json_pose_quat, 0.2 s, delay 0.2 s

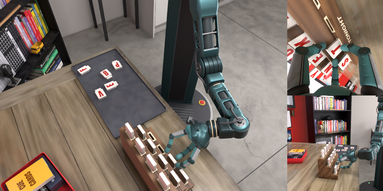R 596 -30 811, 51 -60 -61, 46 79 -40, 51, tips 0 -37 153, 23 13 150, -32 18 153. Base. Camera 920 -97 1587, -60 -9 -79, -13 99 -1
{"arm": {"position": [0.596, -0.030, 0.811], "rotation": [0.337, 0.154, 0.885, -0.282], "gripper": 0.051, "thumb": [0.000, -0.037, 0.153], "index": [0.023, 0.013, 0.150], "middle": [-0.032, 0.018, 0.153]}, "base": [0.000, 0.000, 0.000]}

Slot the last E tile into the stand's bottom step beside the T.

{"arm": {"position": [0.574, -0.016, 0.833], "rotation": [0.325, 0.154, 0.891, -0.276], "gripper": 0.057, "thumb": [0.000, -0.038, 0.153], "index": [0.031, 0.017, 0.152], "middle": [-0.032, 0.019, 0.153]}}
